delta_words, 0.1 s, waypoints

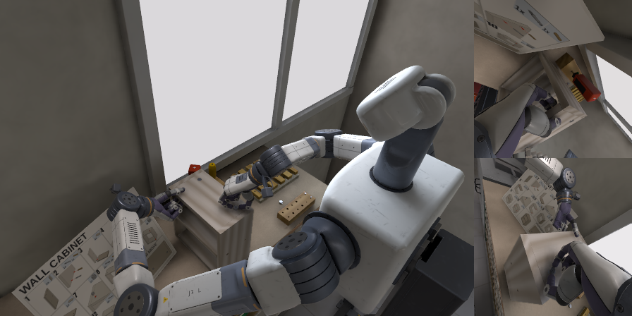R 22 772 683, 0 100 0, -100 0 10, 9, tips 18 29 106, 18 62 108, 7 45 63, -11 43 56, -22 42 51. L -156 781 750, 72 -6 69, -4 -100 -4, 10, tips 14 -33 124, 24 -58 124, 6 -58 125, -10 -43 56, -22 -42 51. Base. Camera 1031, 2 64 77, 100 -4 0

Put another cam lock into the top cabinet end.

R left 2 up 10 away 1 tipaway 0 open 1t500501500i500501500m500499506r500498504l500499504 L left 1 down 9 near 1 tipnear 1 close 10t501462480i499510496m500509496r500501501l500500500 B500499500
